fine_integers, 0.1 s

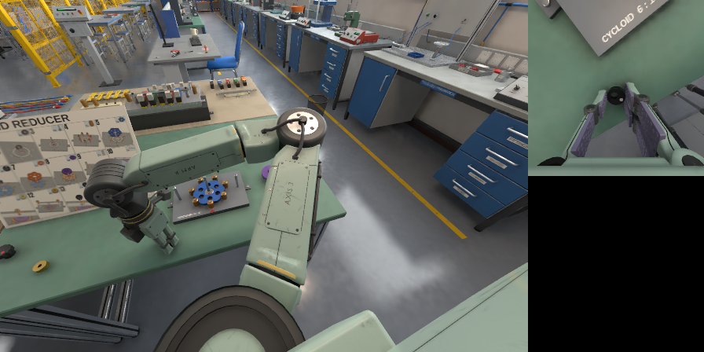R 546 140 21, 0 0 -100, -66 -75 0, 28. Base. Camera 231 -30 521, 64 -26 -72, -38 -93 0
54567,14041,2073,29396,-11073,16,2804,0,0,0

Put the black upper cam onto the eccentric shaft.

54742,13809,3723,29491,-10817,16,1861,2,-5,-1
